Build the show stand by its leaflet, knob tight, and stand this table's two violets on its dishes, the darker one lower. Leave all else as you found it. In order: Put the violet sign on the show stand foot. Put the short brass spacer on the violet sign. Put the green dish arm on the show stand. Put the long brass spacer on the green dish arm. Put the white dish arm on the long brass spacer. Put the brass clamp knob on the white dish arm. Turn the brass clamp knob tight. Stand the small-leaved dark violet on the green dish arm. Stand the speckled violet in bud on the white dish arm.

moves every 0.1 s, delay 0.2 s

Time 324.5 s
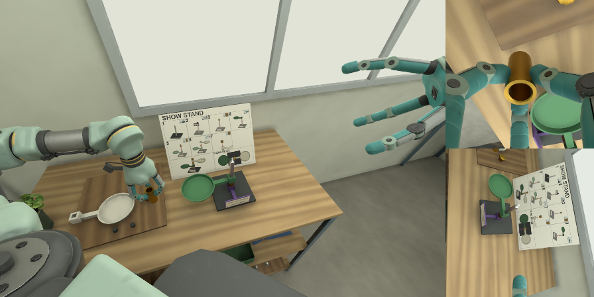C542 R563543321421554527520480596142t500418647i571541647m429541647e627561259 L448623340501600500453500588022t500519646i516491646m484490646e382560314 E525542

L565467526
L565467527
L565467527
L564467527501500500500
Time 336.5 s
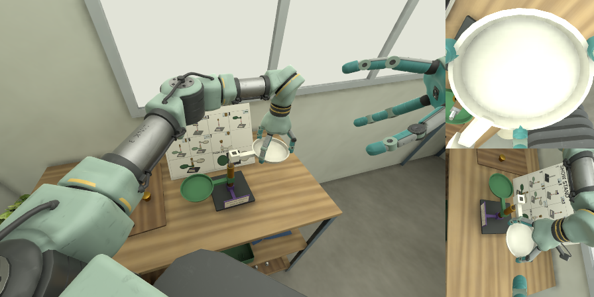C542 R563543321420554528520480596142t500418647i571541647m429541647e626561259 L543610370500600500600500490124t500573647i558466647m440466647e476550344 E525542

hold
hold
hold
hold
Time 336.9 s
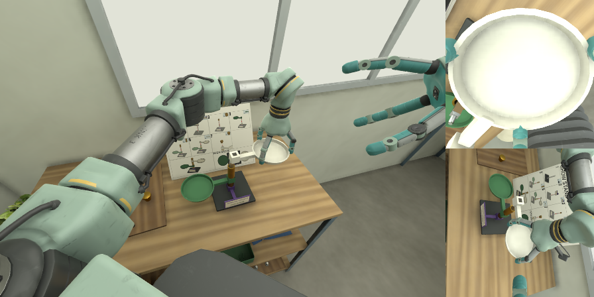C542 R563543321420554528520480596142t500418647i571541647m429541647e627561259 L543610370501600501600500490124t500573647i558467647m440466647e477550344 E525542

L497499499
hold
hold
hold
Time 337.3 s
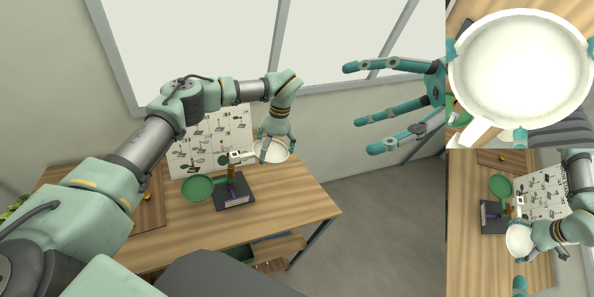C542 R563543321420554528520480596142t500418647i571541647m429541647e627561259 L543610371501600501600500490124t500573647i558467647m440466647e476550344 E525542

hold
L496499507
L494500515t499468502i464522498m537526498
L493505517499500499500
L494510513
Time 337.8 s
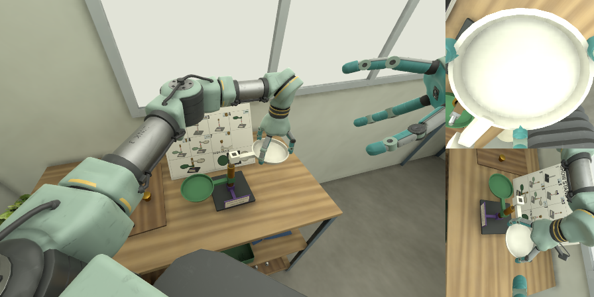C542 R563543321420554528520480596142t500418647i571541647m429541647e627561259 L542611373500600501600500490124t500573647i558467647m440466647e477550344 E525542

L496514507
L497514502
L498514499
L498514498
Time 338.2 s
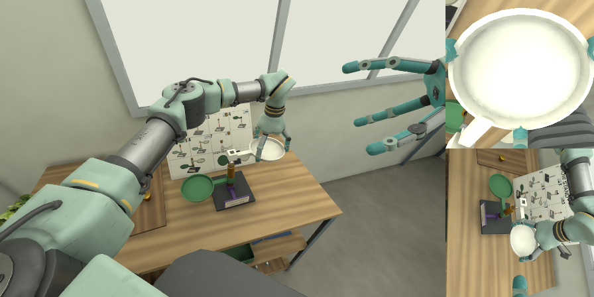C542 R563543321420554528520480596142t500418647i571541647m429541647e627561259 L541615376501600499600499490124t500573647i558467647m440466647e477553344 E525542

L499514498
L499515499
L499515499
L498514499
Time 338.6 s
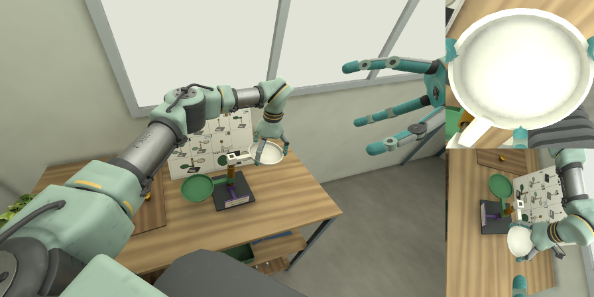C542 R563543321420554528520480596142t500418647i571541647m429541647e627561259 L541620377501600500600499490124t500573647i559467647m440466647e478556344 E525542

hold
L498503498
hold
hold
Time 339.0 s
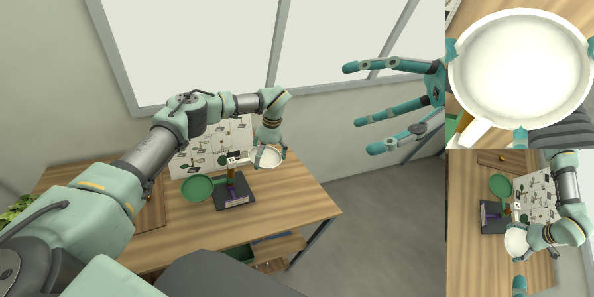C542 R563543321420554528520480596142t500418647i571541647m429541647e627561259 L541625377501600500600499490124t500573647i558467647m440467647e477559344 E525542

hold
Lt499476502i473516500m528520500
L499496499t500492502i491505502m509507502
L499489499t500501500i501500500m499500500
L499481499t500502500i501499500m499499500
L498475498t500502500i502499500m498499500
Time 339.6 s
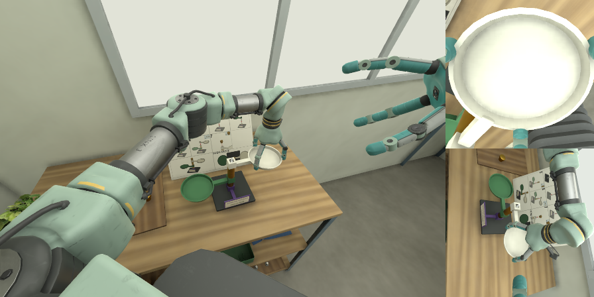C542 R563543321420554528520480596142t500418647i571541647m429541647e627561259 L541624377501600500599499490127t500575647i560467647m438466647e478558344 E525542

L498475498t500503500i503498501m497499501
L498482498t500503500i506496500m495497500
L499491499t500501500m497497500
hold
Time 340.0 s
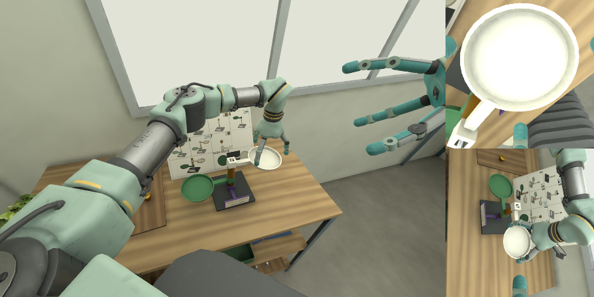C542 R563543321420554528520480596142t500418647i571541647m429541647e627561259 L541617377501600500600499490137t500579647i565464648m434463647e477553344 E525542

L499498499t500499500i501499499
hold
hold
hold
L487494496503497499500t500495500i496502500m503502500e484504504
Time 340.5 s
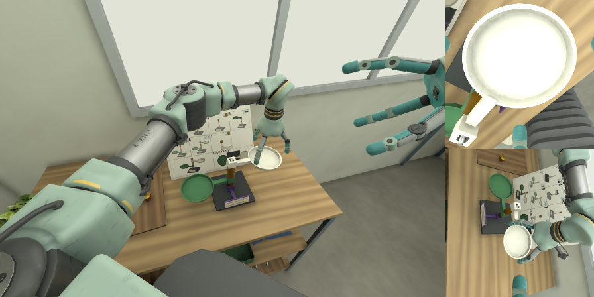C542 R563543321420554528520480596142t500418647i571541647m429541647e627561259 L541616377501600500600499490140t500578647i567462647m433461647e477553344 E525542

L474488493507492498500t500487500i489506500m510506500
L458482490511487496500i489506500
L447478488513483495500t500492500i490505500m509505500
L436479486514479493500t500495500i490506500m509505500
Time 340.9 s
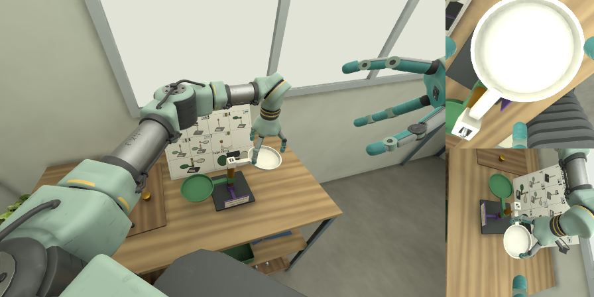C542 R563543321420554527520480596142t500418647i571541647m429541647e626561259 L532612375504600509600496500116t500566647i557467647m442467647e466553346 E525542

L429483483515476492500t500496500i490506500m509505500
L424493482514475491500t500495500i490506500m509505500
L423504482512474490500t500493500i490506500m509505500
L423515483509475490500t500492500i490506500m510505500
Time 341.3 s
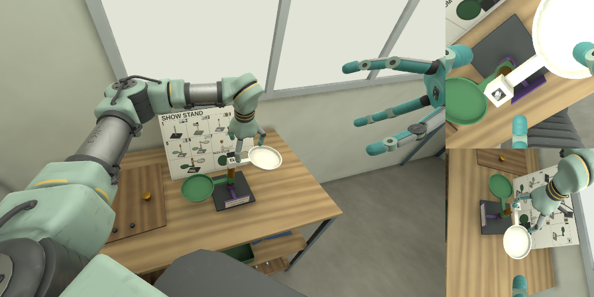C542 R563543321420554528520480596142t500418647i571541647m429541647e627561259 L512607371508596526596486523098t500561647i546473647m451472647e437552347 E525542

L424521483505475490500t500491500i490506500m510506500
L425523484501475491500t500491500i489506500m510506500
L425524484497475491500t500492500i491505500m511506500
L425524485493476493500t500489500i495502500m505503500
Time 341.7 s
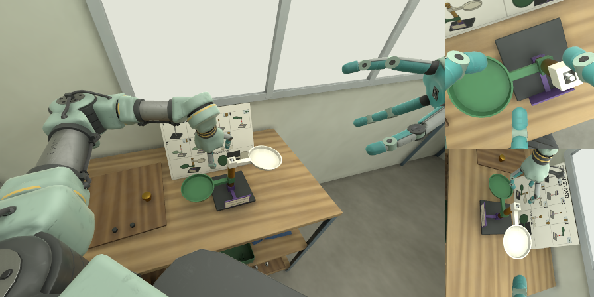C542 R563543321420554528520480596142t500418647i571541647m429541647e627561259 L486614366510593536583472548072t500550647i534480647m463479647e410559338 E525542

L425524486491476494500t500488500i497502500m505503500
L425524486488475495500t500488500m504502500
L425524487486475496500t500494498i490506497m512507496
L425524487484474498500t500497500i499500500m502501500
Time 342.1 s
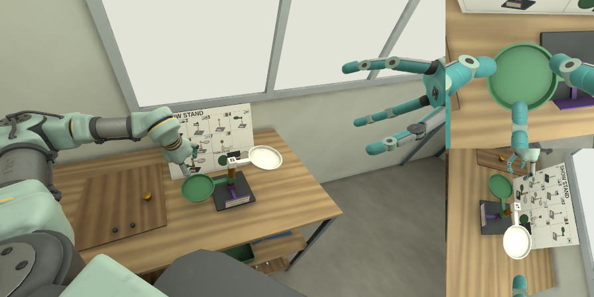C542 R563543321420554528520480596142t500418647i571541647m429541647e627561259 L457624361507596528560473576051t500535647i528484647m471483647e389562322 E525542

L426524487483474499500t500499500
L429526488483475501500m496498501
L434530489483477502500
L450533491487483502500
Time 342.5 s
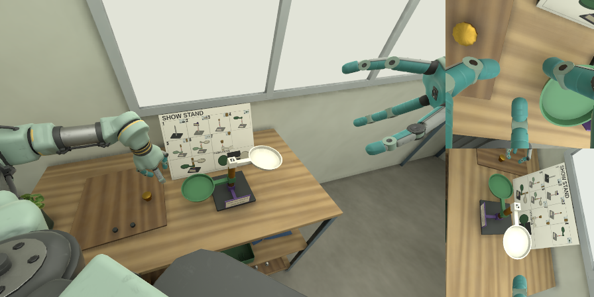C542 R563543321421554528520480596142t500418647i571541647m429541647e627561259 L431633357503599510533490594048t500533646i527484647m473484647e377559308 E525542

L470534494492489502500i501500500
L488526497
L497514498
hold
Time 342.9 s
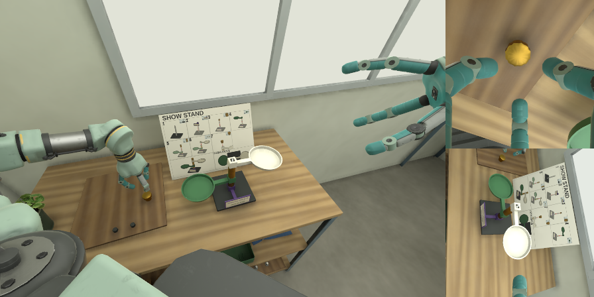C542 R563543321421554527520480596142t500418647i571541647m429541647e628561259 L421644355500600500521500598049t500533646i528484647m472484646e376560306 E525542

hold
hold
hold
hold
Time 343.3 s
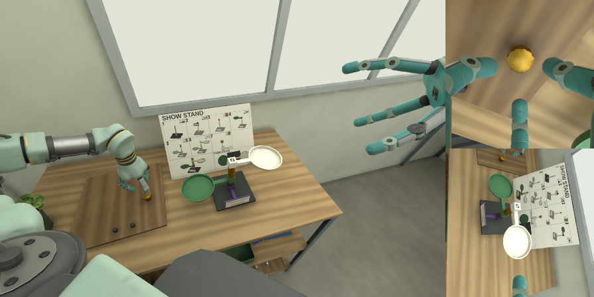C542 R563543321421554528520480596142t500418647i571541647m429541647e627561259 L421645355500600500521500598049t500533646i528484647m472484646e376560306 E525542

hold
L502498499
L503498499
hold
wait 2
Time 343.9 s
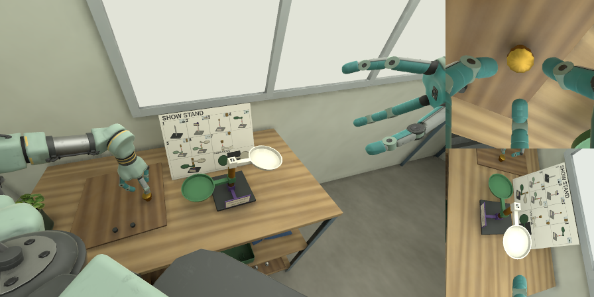C542 R563543321421554527520480596142t500418647i571541647m429541647e627561259 L421645355500600500521500598049t500533646i528484647m472484646e376561307 E525542

L501500499
L501509498
L501520497
L501526497
L501527497
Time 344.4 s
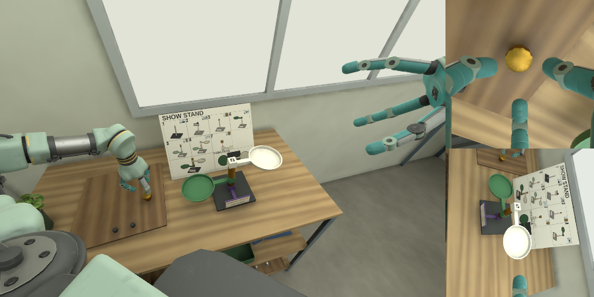C542 R563543321421554528520480596142t500418647i571541647m429541647e627561259 L421646356500600500521500598049t500533646i528484647m472484646e377562307 E525542

L501525498
L500521499
L500514499
hold
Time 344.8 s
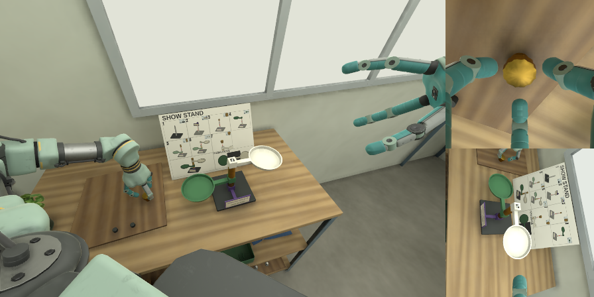C542 R563543321421554527520480596142t500418647i571541647m429541647e627561259 L421657355500600500521500598049t500533646i528484647m472484646e378565309 E525542

hold
hold
hold
Lt500495500i495502500m504502500
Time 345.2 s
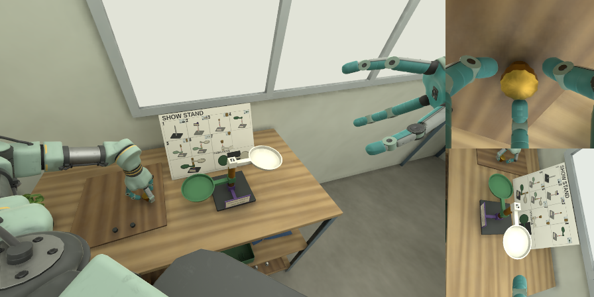C542 R563543321421554527520480596142t500418647i571541647m429541647e627561259 L421659355500600500521500598049t500533646i528484647m472484646e379565310 E525542

L500498498500499500500
Lt500495500i496503500m504502500
Lt500496500i496503500m504502500
L501498499t500496500i496503500m504502500
Lt500496500i495502500m504502500
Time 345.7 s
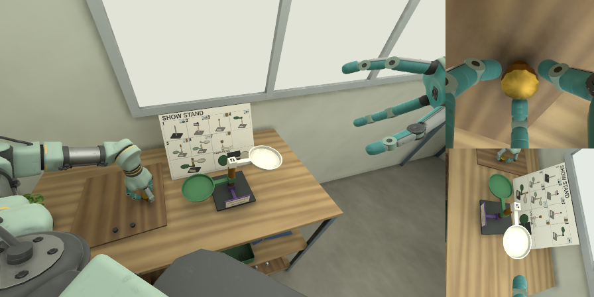C542 R563543321421554527520480596142t500418647i571541647m429541647e627561259 L421659355500600500520500598038t500527646i523487647m477486646e379565310 E525542

Lt500496500i495502500m504502500
L501497499t500496499i494503498m505503498
L500487499t500487494i482511490m518511491
L502474499t500478488i471517480m528517481
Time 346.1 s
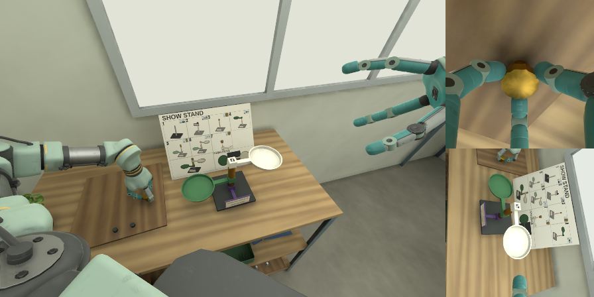C542 R563543321421554528520480596142t500418647i571541647m429541647e627561259 L421659355500600500520500598032t500524647i520488647m479487647e379565310 E525542

L509456500500494500500t500475486i469518477m531518478
L519445501500486500500
L535446503500472500500i470518479
L548454505500461500500e517499524
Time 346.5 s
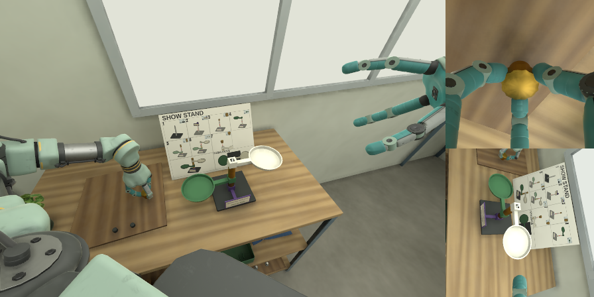C542 R563543321421554527520480596142t500418647i571541647m429541647e628561259 L423650355500600500517500599028t500522646i518489646m480488646e378562308 E525542

L558462506500453500500
L560465507500451500500
L560466507499450500500
L560467507499450500500
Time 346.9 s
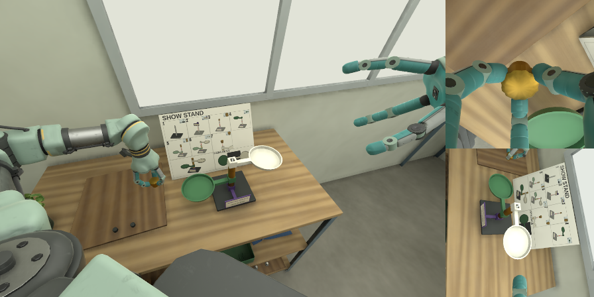C542 R563543321421554527520480596142t500418647i571541647m429541647e627561259 L442633358500600501464499593028t500522645i518489646m480488646e384562317 E525542

L560467506500450500500
L561467506500450500500
L561467506500450500500
L561467507500450500500
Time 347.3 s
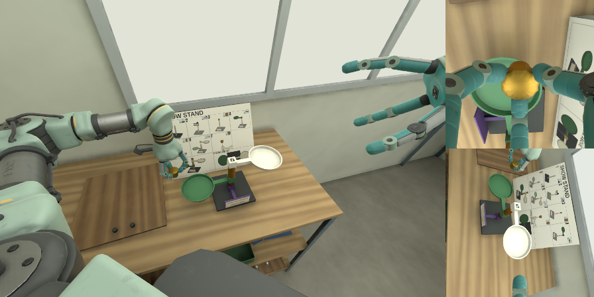C542 R563543321421554527520480596142t500418647i571541647m429541647e627561259 L462622360500600500418500557028t500522645i518489646m480488646e398564330 E525542

L561467507500450500500
L560467507500450500500
L560467506500450500500
L559468506500450500500
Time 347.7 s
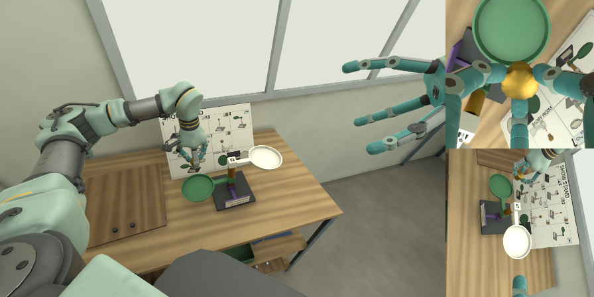C542 R563543321421554527520480596142t500418647i571541647m429541647e627561259 L483611363500600500400500501028t500522645i518489646m480488646e417563340 E525542

L558474506501451500500
L554484505501455500500
L538501503501468500500
L520514501
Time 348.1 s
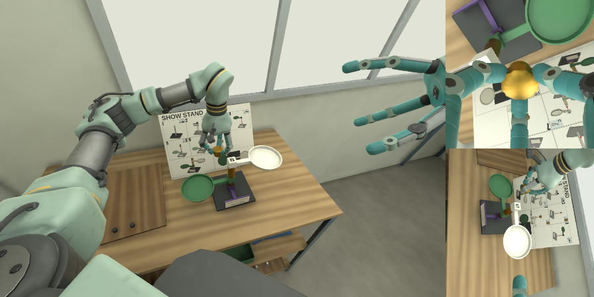C542 R563543321421554527520480596142t500418647i571541647m429541647e627561259 L500603366500600500412500452028t500522645i518489646m480488646e437561346 E525542

L505515500500493500500
L500508499500498499500
hold
hold
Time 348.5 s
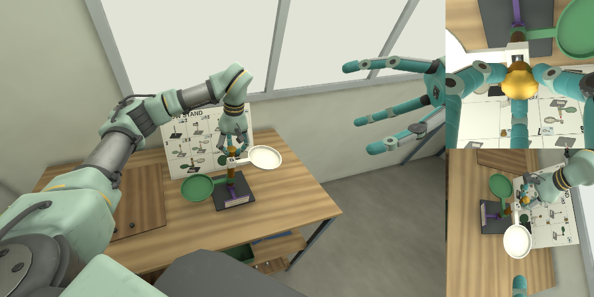C542 R563543321420554527520480596142t500418647i571541647m429541647e627561259 L508607366499600500425499434028t500522645i519489646m480488646e442565347 E525542

hold
hold
L501505500499501500500
L501511502498501500500
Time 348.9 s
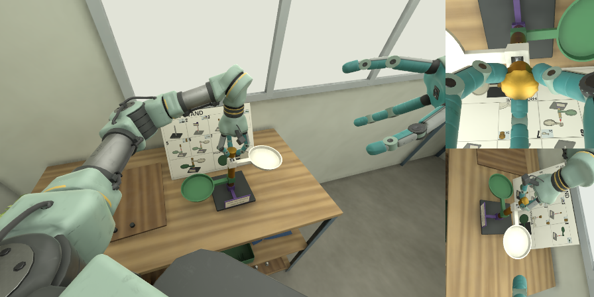C542 R563543321420554528520480596142t500418647i571541647m429541647e627561259 L508607366500600500425500434028t500522645i519489646m480488646e442565347 E525542

L501515501497500501500
L500514500
L500510499
hold
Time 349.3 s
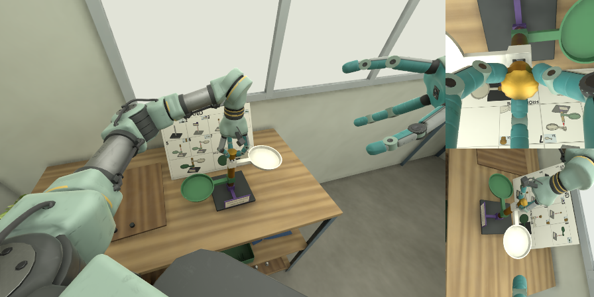C542 R563543321420554528520480596142t500418647i571541647m429541647e627561259 L508611367499600497425498434028t500522645i519489646m480488646e444568346 E525542

hold
Lm530516480
hold
hold
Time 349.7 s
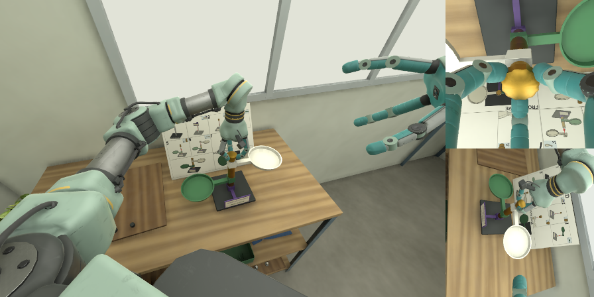C542 R563543321420554528520480596142t500418647i571541647m429541647e627561259 L509613367499600497425497434028t500523646i519490646m481489645e444569347 E525542

L500500500500523499500
L500500500500545498500
L499500500500562498500
L499500500500567498500
L500500500500569498500
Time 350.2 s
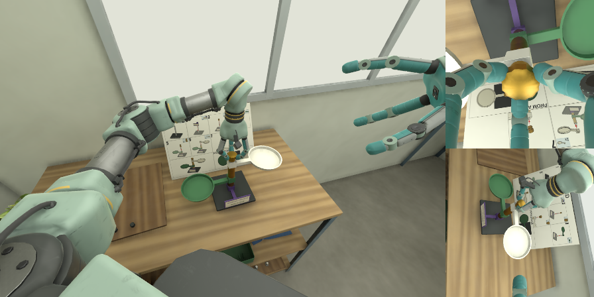C542 R563543321420554528520480596142t500418647i571541647m429541647e627561259 L509613367499600497409498459028t500523646i519490646m481489645e443566347 E525542

L500500500500569498500
L500500500499569498500
L500500500499569498500
L500500500499569498500
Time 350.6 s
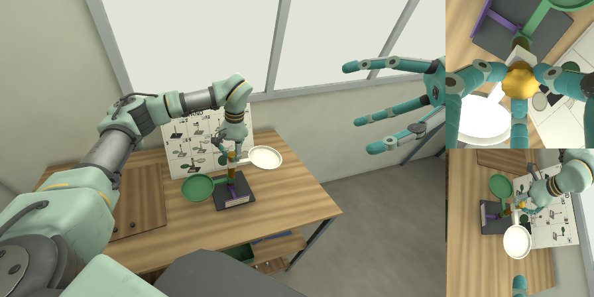C542 R563543321420554528520480596142t500418647i571541647m429541647e627561259 L509613367499600497412500547028t500522645i519490646m481488645e442560348 E525542

L500500500500569497500
L500500500500569497500t500477488m528518481
L500500500499569497500
L500500499499569498500
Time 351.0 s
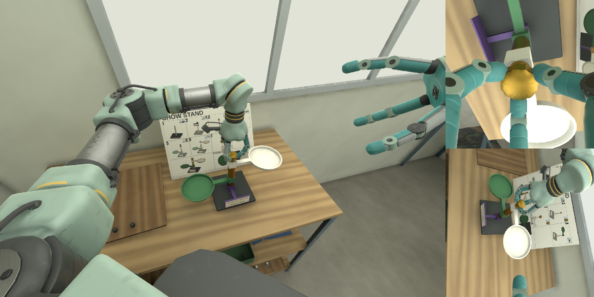C542 R563543321420554528520480596142t500418647i571541647m429541647e627561259 L509613367499600497463502593028t500522645i520489646m482488645e441555348 E525542

L500500499500568498500
L500500499500568498500
L500500499500569498500i469518478m530518480
L500500499499569498500
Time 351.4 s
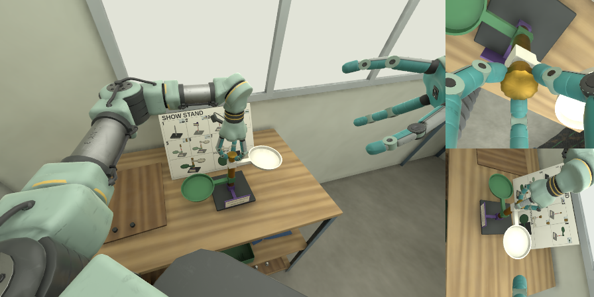C542 R563543321420554528520480596142t500418647i571541647m429541647e627561259 L508613367499600497542503591028t500521645i519489646m481488646e442551347 E525542

L500500499499569498500
L500500499499569498500
L500500499499569498500
L500500499499568498500
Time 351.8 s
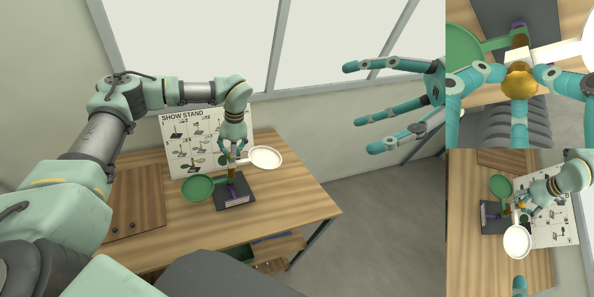C542 R563543321420554528520480596142t500418647i571541647m429541647e627561259 L508613367499600497597501522028t500522645i518489646m480488646e442547347 E525542

L500500499500568498500
L500500499500568497500
L500500499499568497500i471519479m531517479
L499500499499568498500
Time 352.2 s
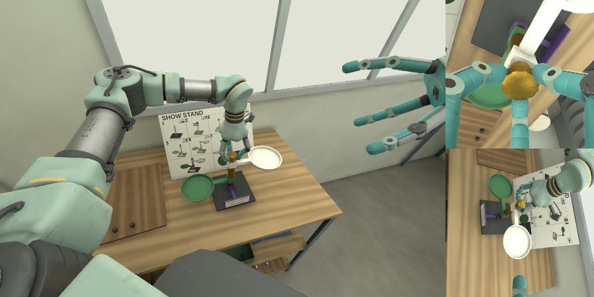C542 R563543321420554528520480596142t500418647i571541647m429541647e627561259 L509613367499600498589500454028t500522645i518488645m480489646e442544347 E525542

L499500499499568498500
L499500499500568498500
L499500499500568498500
L499500499500568498500
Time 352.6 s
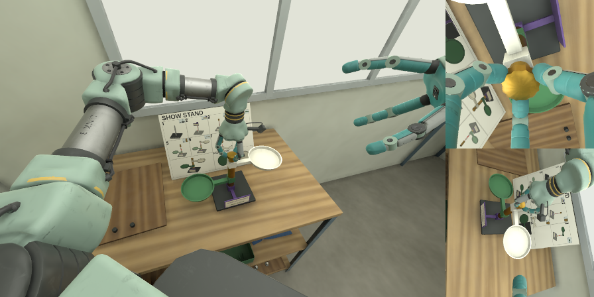C542 R563543321420554528520480596142t500418647i571541647m429541647e627561259 L509613367499600497518497402028t500522645i518489645m480489646e443541346 E525542

L499500499499565498500
L499500500499546499500
hold
Li471518480m531515480
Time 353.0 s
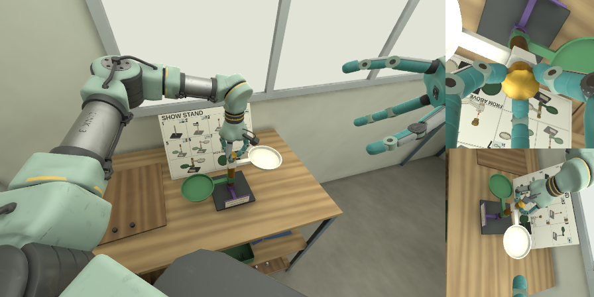C542 R563543321420554528520480596142t500418647i571541647m429541647e627561259 L509613367499600497447498415028t500523645i518490645m480489645e444539346 E525542

hold
hold
Lt500481491i477514486m524512486
L499499500500496500500t500493498i491505497m509505497
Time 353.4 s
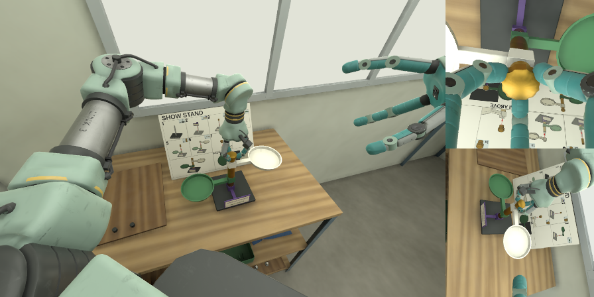C542 R563543321420554528520480596142t500418647i571541647m429541647e627561259 L509613367499600497441497419028t500523645i519490645m481489645e444538346 E525542

L499499499500477500500t500501500i500499500m499500500
L499500499500456501500t500502500i501499500m498499500e500511502
L499501499500440502500t500502499i502498499m497499499
L499501499500433502500t500502500m498499500
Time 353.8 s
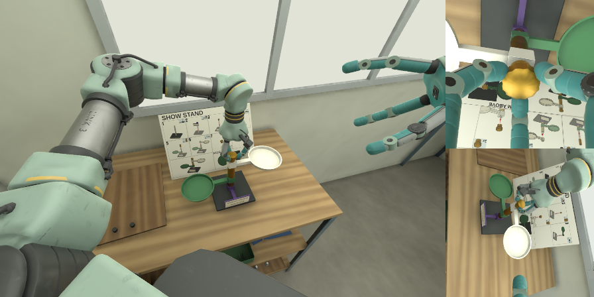C542 R563543321420554528520480596142t500418647i571541647m429541647e627561259 L509613367499600497460497409033t500526646i521490646m479488646e443539346 E525542

L499499499501432502500i501498500
L499498498501432502500t500501500
L499498498501432502500
L500499498501431502500t500499500
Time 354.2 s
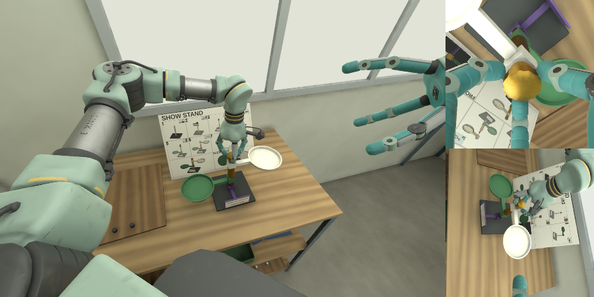C542 R563543321420554527520480596142t500418647i571541647m429541647e627561259 L508614367499600497528497404037t500527646i522488646m477487646e443543346 E525542

L500499499500431502500t500501500i502499500m498499500
L500499499500432502500
L499499499500432502500i502499500
L499499499501432502500i502499501m499499501
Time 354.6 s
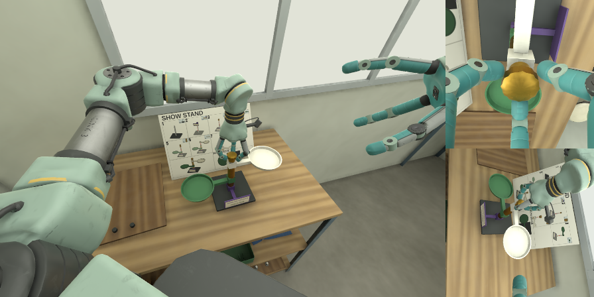C542 R563543321420554528520480596142t500418647i571541647m429541647e627561259 L509614367499600497593499464039t500528646i524487646m476486646e442546347 E525542

L499499498501432502500t500501501m499499501
L499499498501432502500
L500498498501432502500i500499500
L500499499500432502500
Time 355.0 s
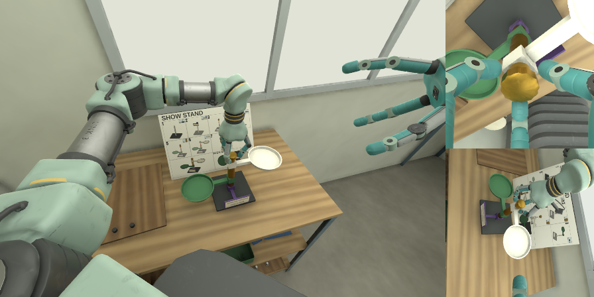C542 R563543321420554528520480596142t500418647i571541647m429541647e627561259 L508614367500600497594501533042t500529646i525486647m475485647e441549347 E525542

L500498499500432502500
L499499499500431502500
L499499499501431502500
L499499498501432502500
